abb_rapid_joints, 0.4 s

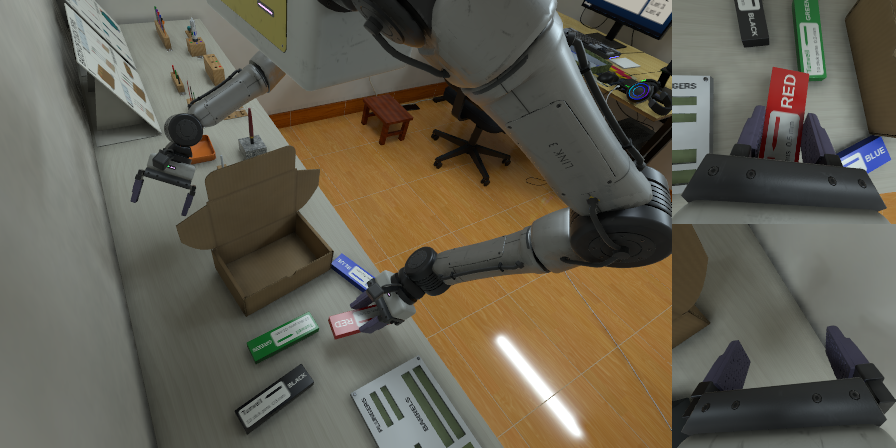R joints -37 10 -6 111 38 -35 102, 242 -177 907, 59 42 -69, 78 -50 37, 94. L joints -49 41 -41 94 83 32 121, -9 272 839, 63 -20 -75, -29 -96 0, 45. Torso joints 605. Base. Camera 318 484 1539, -46 -48 -75, -80 58 12
T_ROB_R: MoveAbsJ [-37.3,9.9,-5.8,111.4,38.2,-34.7,101.9], vmax, fine, tool0;
T_ROB_R: g_MoveTo 94.0;
T_ROB_L: MoveAbsJ [-49.1,40.7,-41.1,94.0,83.4,32.0,120.9], vmax, fine, tool0;
T_ROB_L: g_MoveTo 44.7;
Set_torso [604.9];
Set_base [0.0,0.0,0.0];

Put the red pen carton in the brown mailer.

T_ROB_R: MoveAbsJ [-37.3,9.8,-5.7,111.4,38.1,-34.7,101.9], vmax, fine, tool0;
T_ROB_L: MoveAbsJ [-51.7,30.7,-38.3,105.1,101.0,34.3,94.8], vmax, fine, tool0;
T_ROB_L: g_MoveTo 36.6;
Set_base [-0.1,-0.1,0.0];
